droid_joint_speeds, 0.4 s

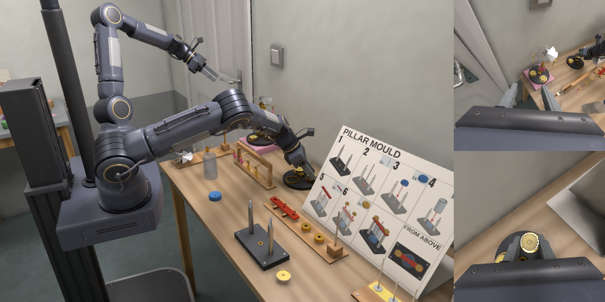R joints 1 72 23 64 89 -51 87, 711 -121 45, 52 -24 -82, -41 -91 0, 36. L joints 32 8 -1 97 38 45 93, 508 395 308, 68 -32 -66, -43 -90 0, 50. Torso joints 534. Camera 123 -1080 699, 24 86 -45, 95 -30 -6

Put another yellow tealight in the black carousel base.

[0.00, 0.03, -0.01, -0.01, -0.02, 0.02, 0.02, 0.70, 0.00, 0.00, 0.00, 0.00, 0.00, 0.00, 0.00, 0.54, 0.000]
